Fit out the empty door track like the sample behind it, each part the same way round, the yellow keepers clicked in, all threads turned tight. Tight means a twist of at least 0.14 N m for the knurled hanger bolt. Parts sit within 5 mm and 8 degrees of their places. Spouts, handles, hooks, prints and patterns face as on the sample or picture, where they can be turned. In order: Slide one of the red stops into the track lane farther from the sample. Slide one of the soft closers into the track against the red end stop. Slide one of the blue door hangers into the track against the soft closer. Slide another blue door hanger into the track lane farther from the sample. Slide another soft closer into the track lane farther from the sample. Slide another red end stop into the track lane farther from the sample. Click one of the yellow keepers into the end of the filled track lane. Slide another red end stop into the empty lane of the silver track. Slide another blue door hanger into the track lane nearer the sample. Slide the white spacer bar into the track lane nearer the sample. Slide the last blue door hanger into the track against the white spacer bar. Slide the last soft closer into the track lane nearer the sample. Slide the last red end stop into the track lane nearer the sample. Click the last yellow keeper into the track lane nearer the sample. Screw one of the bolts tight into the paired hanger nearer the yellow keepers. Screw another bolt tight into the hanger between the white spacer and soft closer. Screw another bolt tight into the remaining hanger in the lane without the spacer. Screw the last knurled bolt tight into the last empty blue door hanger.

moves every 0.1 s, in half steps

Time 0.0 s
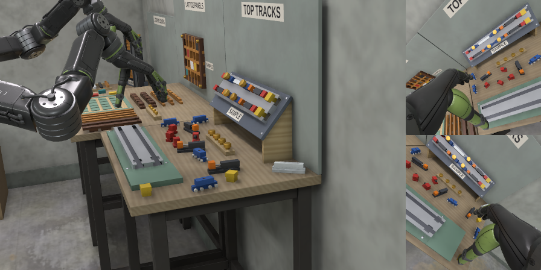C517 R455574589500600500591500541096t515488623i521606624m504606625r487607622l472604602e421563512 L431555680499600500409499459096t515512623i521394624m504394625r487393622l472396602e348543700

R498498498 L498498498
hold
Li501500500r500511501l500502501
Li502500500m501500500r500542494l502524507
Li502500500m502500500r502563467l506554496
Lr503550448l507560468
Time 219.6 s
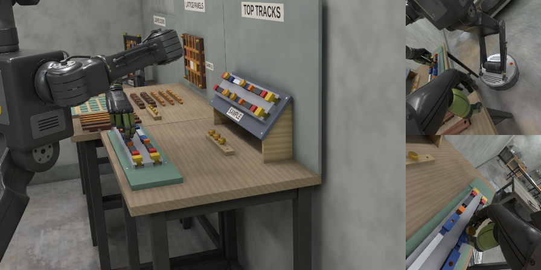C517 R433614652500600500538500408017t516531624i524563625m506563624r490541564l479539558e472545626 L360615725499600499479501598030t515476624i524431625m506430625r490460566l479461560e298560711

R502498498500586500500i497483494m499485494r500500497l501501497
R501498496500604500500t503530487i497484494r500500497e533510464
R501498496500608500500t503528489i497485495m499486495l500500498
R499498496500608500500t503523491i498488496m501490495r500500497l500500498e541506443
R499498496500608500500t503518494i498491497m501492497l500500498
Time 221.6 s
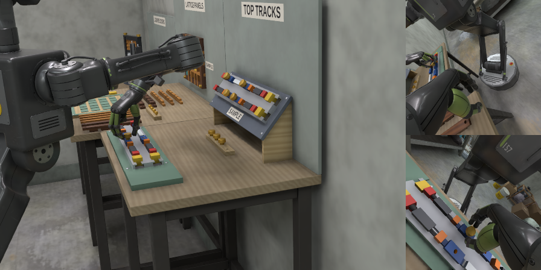C517 R433614652500600500416500446030t515524624i524569625m506569625r490541561l478539556e485547608 L360615725499600499479501598030t515476624i524431625m506430625r490460566l479461560e298560711

R500498498500392500500r500500502e454496576
R502498498500392500500t500505500i500495500m500495500r500500503l501500504
R502498498502392498500e456490556
R499500496502394498500t500505500i500495500m500495500
R499498496500406500500t500504499i499498499m500498499e471488531
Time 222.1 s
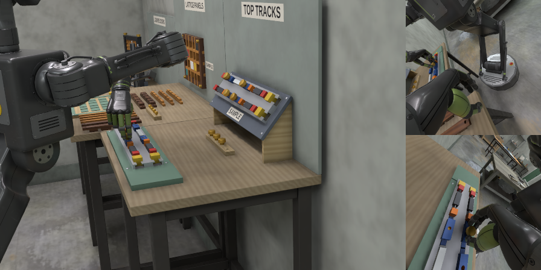C517 R433614652500600500514500401021t515529624i524564625m506564625r490540566l479539560e474546624 L360615725499600499479501598030t515476624i524431625m506430625r490460566l479461560e298560711

R500498498500430500500t501516495i499493498m500493497r500500498l500500498
R502498498500490500500t503528489i498487495m499488494r500500497
R502498498500550500500t503532486i498483494m499485493l501500497
R502498498500586500500r500500497e521508478
R501498496500602500500i497483494m500486494r500500497l501501497
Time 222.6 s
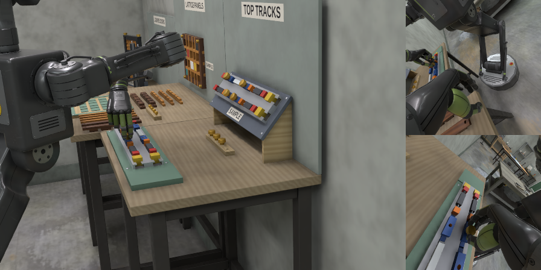C517 R433614652500600500507500400015t514532623i525563625m505562624r490540563l479539557e474546623 L360615725499600499479501598030t515476624i524431625m506430625r490460566l479461560e298560712

R501498496500608500500t505529487r500500497e539504451
R501498496500608500500t505526489i497486495m500488495r500500497l500500498
R499498496500608500500t504522492i497489497m500491497r500500497l500500498e544504432
R499498496500610502500t504518494i497491497m500492497l500500498
R499498496500610500500t504515496i498492498m500493498r500501498l500501498e542496410
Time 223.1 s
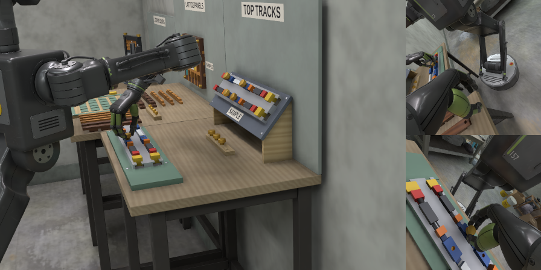C517 R433614652500600500419500442016t514532623i524564625m506563625r490540559l479540553e485548607 L360615725499600499479501598030t515476624i524431625m506430625r490460566l479461560e298560711

R499500496500610500500t503512497i499493498m500495498l500501498e534488409
R499500496502610500500t503511497i499494498r499501498
R499500496502606502500t502508498i499496499m500497499e517476416
R499498496500594502500t501503499i499499500m500499500r500500501l500500501
R497498496500572502500t500499500i500501500m500501500
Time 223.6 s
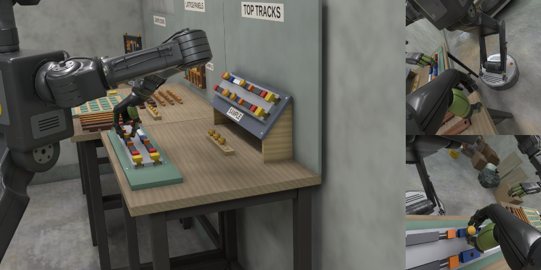C517 R433614652500600499407501537018t515530624i524564625m506563625r490541557l478541551e491542584 L360615725499600499479501598030t515476624i524431625m506430625r490460566l479461560e298560711

R498498498502514502500t500497500i500503500m500503500
R500500498502452500500t500496500i500505500m500505500e499522531
R500500498500414500500t501495500i500505500m500506500r500499503l500500502
R500498498500398500500i500502500m500504500r500498503l500500503e486528579
R500498498500392500500t501498500r500499506l501498505
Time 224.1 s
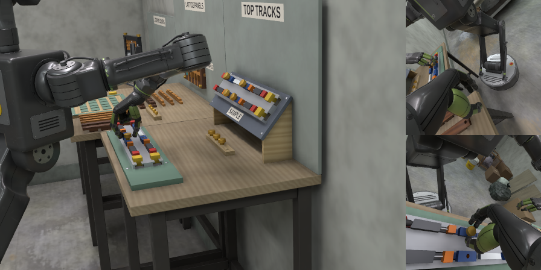C517 R433614652500600500400500494030t515524624i524569625m506569625r490540560l478541554e490546593 L361615725499600499479501598030t515476624i524431625m506430625r490460566l479461560e298560712

R498498498500392500500e468510592
R498498498500392500500l500500502
R500498498502392500500r500500502l500500502e457502584
R501498496500392500500r500500502
R501498496500392498500e454492566
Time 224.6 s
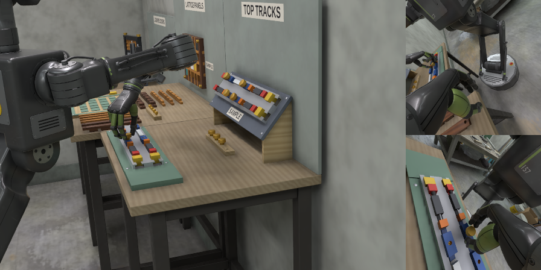C517 R433614652499600500445500417030t515524624i524569625m506569625r490540565l479540559e480548616 L360615725499600499479501598030t515476624i524431625m506430625r490460566l479461560e298560711

R500500498502392498500
R502498498500396500500t500504500i500496500m501496500e461488545
R501498496500406500500
R499498496500424500500t500504500i500495500m500496500
R500498498500456500500t500504500m500496500
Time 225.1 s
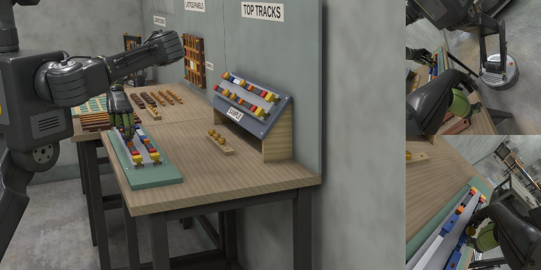C517 R433614652499600500542500409023t515528624i524565625m507566625r490540566l479539559e472545626 L360615725499600499479501598030t515476624i524431625m506430625r490460566l479461560e298560711

Rt500499500i499500500m500501500
Rt501510497i499495498m500496498r500501498l500500499
Rt502520494i499490497m499492497r500500497l500500497
R500500498502506500500t501514496i499493498m499494498l501500497
R499498496500532500500t501515496i499492498m500493498r500500497
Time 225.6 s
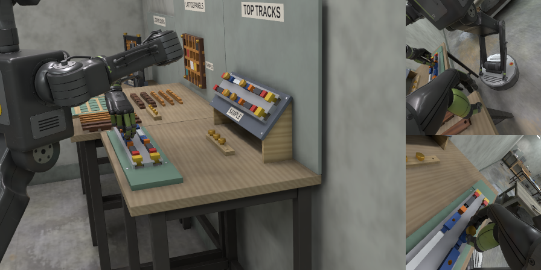C517 R433614652500600500546500411017t516531623i524563625m506563624r491540564l479539557e471545626 L360615725499600499479501598030t515476624i524431625m506430625r490460566l479461560e298560712

R501498496500562500500t501518494i498490497m500492497r500500497l501501498e512504488
R501500496500588500500t502520493i498489497m500491497l500500498
R501500496500602500500t503522492i498488496m499489496r500500497l500500498e533512464
R501498496500606500500t504523492i498488496l500500498
R500500498500608500500t504525491i498487496m500488495r500500497l500501498e541506443
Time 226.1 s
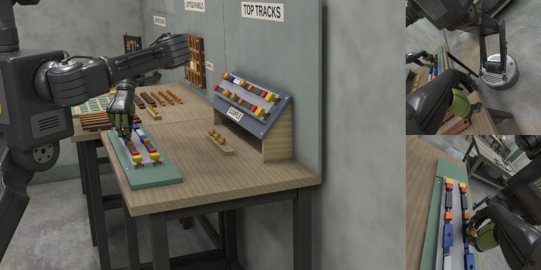C517 R433614652500600500466500406016t514531624i524562625m505563624r491540560l479540554e479548618 L360615725499600499479501598030t515476624i524431625m506430625r490460566l479461560e298560711

R500500498500606500500t504526490r499501498l500501498
R499498496502606500500t503525490e542498422
R499500496502608500500t503521492i498489496m499490496r500501499l500501499
R500500498500608500500t503517494i498491497m499492497r500501499l500501499e533490414
R500500498500606502500t502514496i498492498m500494498
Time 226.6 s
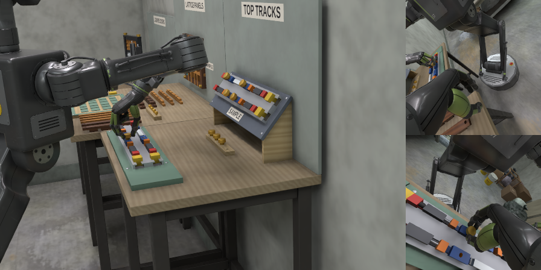C517 R433614652500600500404500471016t515531624i524562625m506562624r490541557l479541552e489547597 L360615725499600499479501598030t515476624i524431625m506430625r490460566l479461560e298560711

R500500498502606500500t502511497i499494498m500495498e517476416
R500498498502596500500t501504499i500498499m500498499
R500498498500570502500t500499500i500501500m500501500e501466455
R500500498500512502500t500498500i500503500m500503500
R500500498500452500500t500496500i500505500m500505500
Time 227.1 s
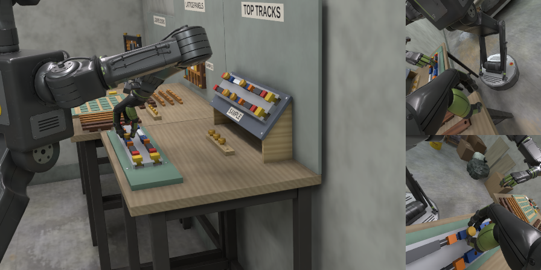C517 R433614652500600500411500545021t514528624i524564625m506564625r490541557l478542551e492541582 L360615725499600499479501598030t515476624i524431625m506430625r490460566l479461560e298560712

R500500500500414498500e496536561
R500498500500396500500i500503500m500502500r500499502l500499501e485524583
R498496498500392502500t501499500i500502500m500501500r500498503l501498503
R498498498500392500500t501499500r500499506l500498506e468512592
R499498496502392500500r500500504
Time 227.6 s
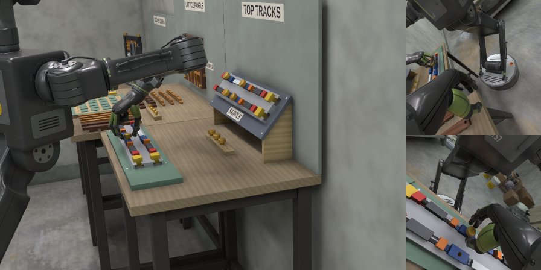C517 R433614652500600500411500455028t515525624i524569625m506568625r490539560l479540554e487548603 L360615725499600499479501598030t515476624i524431625m506430625r490460566l479461560e298560712

R499498496502392500500r500500503l500500502e457502584
R500500498500392500500r500500502l501500502
R502498498500394498500t500503500i500496500m500496500r500500503l501500503e452492568
R502498498500392498500
R501498496500394498500t500503500i500496500e461486545
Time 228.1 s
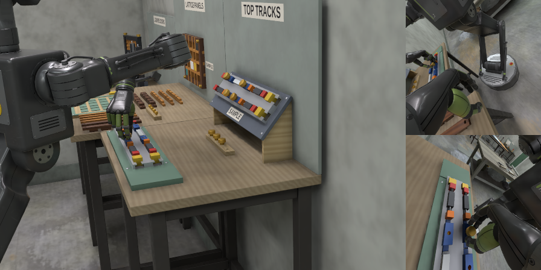C517 R433614652499600500493500400024t515527624i524566625m506566625r490540565l479539559e476547622 L360615725499600499479501598030t515476624i524431625m506430625r490460566l479461560e298560711

R499498496500406500500t500503500i500497500m500497500e463468534
R500498498500430500500e473464521
R502498498500488500500t500504499i499498499
R502500498502548500500t501517495i498492497m500493497r500501498l500500498e511504490
R502500498502586500500t503528489i498486495m500488494r500500497
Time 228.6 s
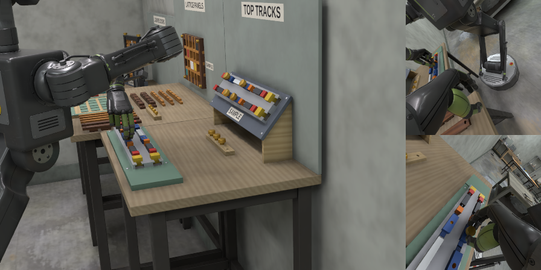C517 R433614652500600500525500403018t515530624i523563625m506563625r490540565l479539559e472543625 L360615725499600499479501598030t515476624i524431625m506430625r490460566l479461560e298560712

R499498496500604500500t504531487i498485495m500486493r500500497l501500497e533510464
R499498496500608500500i498483494m499485493r500500497
R499498496500608500500t505530487r500500497l501500498
R501498496500608502500i497484495r500500497l500500498
R501498496500608502500t505527489i496486495m500488495r500500497l500500498e546502420
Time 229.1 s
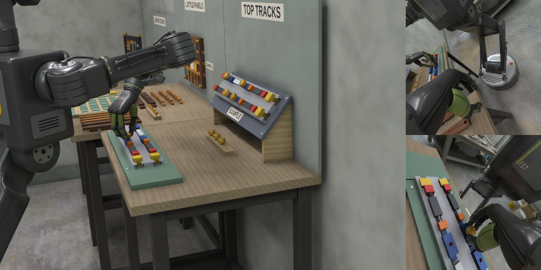C517 R433614652500600500432500427015t514532623i525562625m505561624r490540561l479539555e483546611 L360615725499600499479501598030t515476624i524431625m506430625r490460566l479461560e298560711

R499498496500608500500t505523491i497488496m500490496l500500498
R499500496500608500500t504518494i498490497m501492497r500501497l500501498e534490411
R499500496502608500500t504515496i498492498m501494498l500501498
R499500496502608500500t503510497i498494498m500496498r500501499l500500499e518472412
R499500496502596502500t501504499i499498499m499498499r500500501l500499500
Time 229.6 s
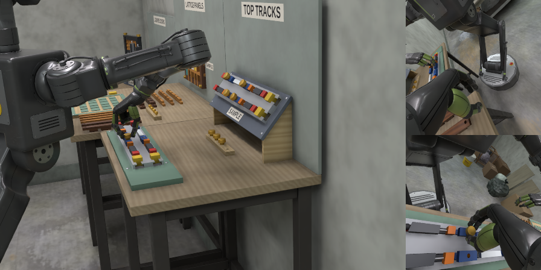C517 R433614652501600500402501521017t515530624i524563625m506562624r491541557l479540552e491542588 L360615725499600499479501598030t515476624i524431625m506430625r490460566l479461560e298560711

R499498496502572502500t499500500i500501500m499501500l500499501
R498498498500512500500t500498500i501503500m500503500r500499501e504510489
R498500498500452500500t500496500i500505500m500505500
R500500498500414500500t501495500i500505500m501506500r500500503l500500503e499540555
R500498498500398500500m501504501r500500504
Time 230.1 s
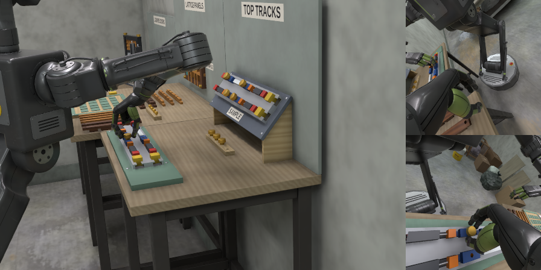C517 R433614652500600500401500515027t514526624i524568625m505567624r491540559l478539554e491545588 L361615725499600499479501598030t515476624i524431625m506430625r490460566l479461560e298560712

R498498498500392500500r500499503e476518591
R498498498500392502500r499500502l500500502
R500498498500392500500r499500502e462506589
R502498498502392500500r500500502l501500502
R502498498502392500500r500500502e452484577
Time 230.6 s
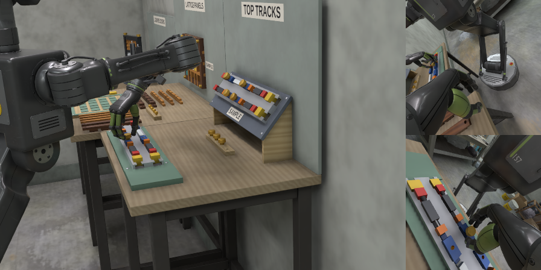C517 R433614652499600501436500423030t515524624i524569625m506569625r490540564l478539558e483549612 L360615725499600499479501598030t515476624i524431625m506430625r490460566l479461560e298560711

R501500496500392498500t500504500i500495500m500495500r500501502l501500502
R499498496500392498500e453484558
R499498496500396500500i499495500m500495500l500500501
R502498498500406500500t500503500e471490531
R502500498500428500500i500498500
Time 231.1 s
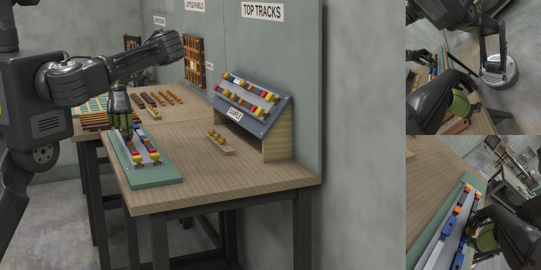C517 R433614652499600500529500404021t515528624i524564625m506564625r490540566l479539560e472545625 L360615725499600499479501598030t515476624i524431625m506430625r490460566l479461560e298560711

R502498498502488498500t500499500i500499500
R500498498502550500500t501511497i499494498m500494497r500500499l500500499e511506490
R500500498500586500500t503524492i498488496m499488495r500500497l500500497e521506478
R501500496500602500500t504533487i498484494m499484493l501500497
R501498496500608500500t504531487r500500497e539510453
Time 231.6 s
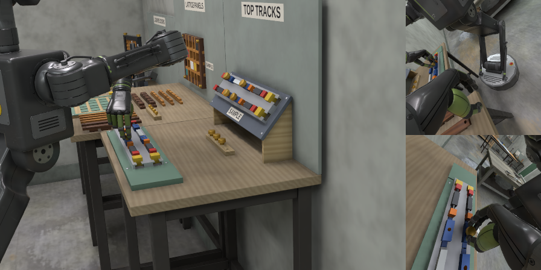C517 R433614652500600500487500401016t514531624i524562625m506561624r490540563l479539557e476546621 L360615725499600499479501598030t515476624i524431625m506430625r490460566l479461560e298560712

R501498496500608502500t505531487i497483494m500485493r500500497l501501498
R499498496500608502500t504527489i497486495m500487494l500500498e544502432
R499498496500608500500t504523492i498488496m500489496r500500497l500500498
R500498498500608500500t503517494i499491497m499492497l500500498e539494417
R500500498502608500500t503512497i499494498m500494498r500501497l500501498
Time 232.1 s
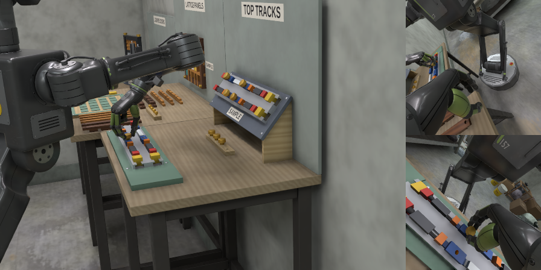C517 R433614652500600499408500460016t514531624i524562625m506562625r490540559l479540554e487546602 L360615725499600499479501598030t515476624i524431625m506430625r490460566l479461560e298560711

R499500496502608500500t502508498i498495499m500495499l500501498e526482411
R501498496502606500500t502506499i498496499m500497499r500501498l500501498
R501500496500596502500t502506499i499497499r500501499e506466434
R500500498500576502500t502506499r499502499e502468451
R500498498500542500500t502508498
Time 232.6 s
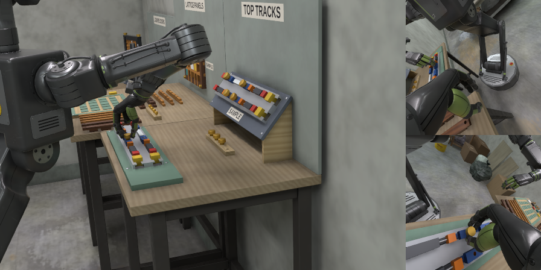C517 R433614652500600500410500544018t514529624i524562625m506562625r490542557l478541552e491539583 L360615725499600499479501598030t515476624i524431625m506430625r490460566l479461560e298560711

R499498496500516500500t503511497i499495499m500496498
Rt503512496i499494498m500495498l500501500
Rt503512497m500494498
R500498498500498500500t502509498i499495499m500495499
R500498498500494500500t501503500i500498500m500499500l500499500
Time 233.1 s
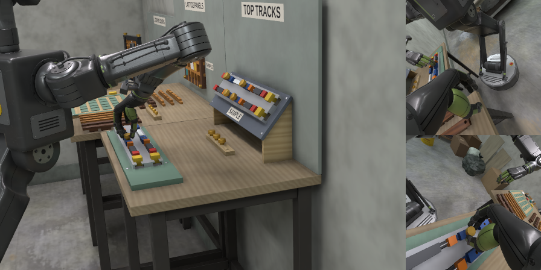C517 R433614652500600500416500554018t515529624i524562625m506562625r490543556l478542551e491538582 L360615725499600499479501598030t515476624i524431625m506430625r490460566l479461560e298560712

R499500496500488500500t500499500i500501500m500501500
R499500496500468500500t500497500i500504500m500504500
R501500496500444500500t500495500i500505500m500505500
R502500498500422500500e496532553
R502500498502404500500t500506500i500495500m500495500r501497510l501498508
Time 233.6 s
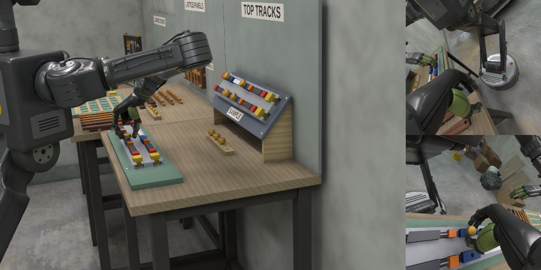C517 R433615652500600500401500516028t515525624i524567626m506567625r490543556l478541551e491544588 L360615725499600499479501598030t515476624i524431625m506430625r490460566l479461560e298560712

R500498498502396500500t500506500i500494500m500495500e479518584
R500498498500398500500t500506500i500494500m500498500
R499498496500408500500t501505499i499497499m500497499r500500502e468508580
R501500496500428500500t502519494i498491497m500491496r500501498l501501499
R501500496500476500500t502530488i497485494m499485493r500500497l501500497
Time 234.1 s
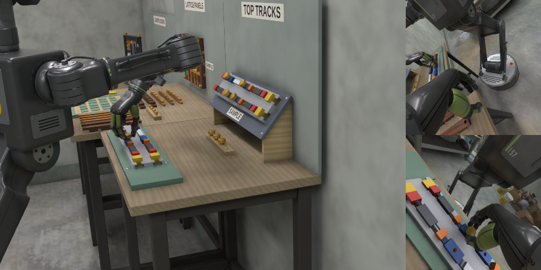C517 R433615652499600500424500434018t516530624i524562626m506563625r490540566l479539559e485548608 L360615725499600499479501598030t515476624i524431625m506430625r490460566l479461560e298560711

R501498496500524498500t502531487i498485494m499485493l501500497e506496487
R499498496500552498500t500523492i498488496m499488495r500500497l501500497
R500498498500564500500i498489496r500500497e520492450
R500498498500566502500l500500498
R498498500500566500500t504522492i498490497r499500497l500500498
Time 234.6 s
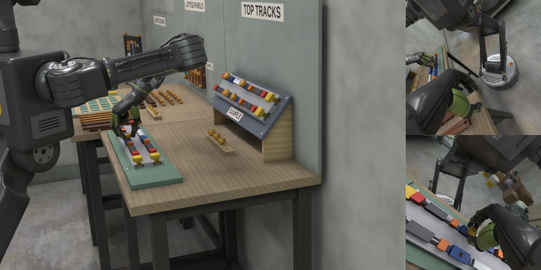C517 R433615652500600500404500473016t512531624i524561625m505563625r491540561l479539555e489547598 L360615725499600499479501598030t515476624i524431625m506430625r490460566l479461560e298561711

R498498500500566500500t506525491m500486494l500500498e514490449
R500498502502566500500t508527489i498489496m500485493r500501497l500501498
R502498502502566500500t510529488i498489495m500484492
R502498502500566500500t511527489i498490496m499484493r500501498l500501499e505474455
R503498504500558500500t512526490r499501499l500501499
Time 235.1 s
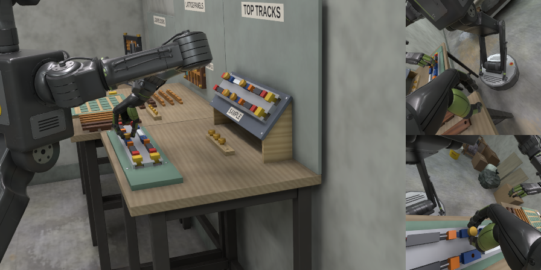C517 R433615652500600499406500534015t508532623i524559624m507565626r490541557l479540552e491543585 L360615725499600499479501598030t515476624i524431625m506430625r490460566l479461560e298560712

R503498504502548500500t514526489m498482492
R505498503502530500500
Rt515525491m499483493r500501499l500501499
Rt516524491
Rt517525490m500483492r500502499
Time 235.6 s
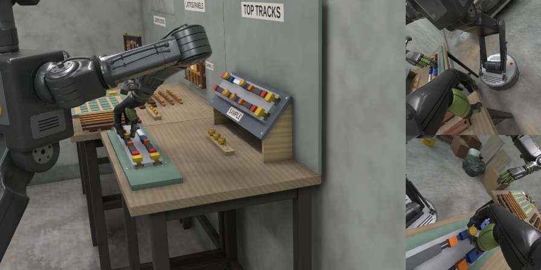C517 R433615652499600500416499554014t508532623i524559624m505564626r490542556l478542551e491539581 L360615725499600499479501598030t515476624i524431625m506430625r490460566l479461560e298560712

Rt513519494i498493498m500487495r500501500
R502498502502496498500t504507498i499498499m500496498r500499500
R502498502502490498500t499499500i500501500m499501500
R502498500500476498500t499497500i500503500m499503500e500510514
R504498499500458498500t500496500i500504500m499505500
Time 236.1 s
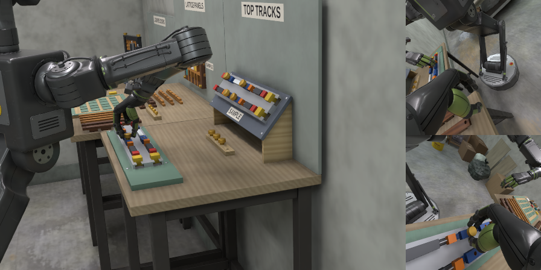C517 R433615652500600500409500542020t507529623i525562625m505566626r490541556l478542551e491541583 L360615725499600499479501598030t515476624i524431625m506430625r490460566l479461560e298561712

R502500498500440500500t504493501i500507500m500506500r500499502l500499501e500526536
R499500496500426500500t508504502i498502501m501495500r500499510l501497509
R499498494500420500500t507505501i499501501m501495500e488518563
R499498494500420500500t504507500i499501500m501494499
R499498496500428500500t501507498i499496499
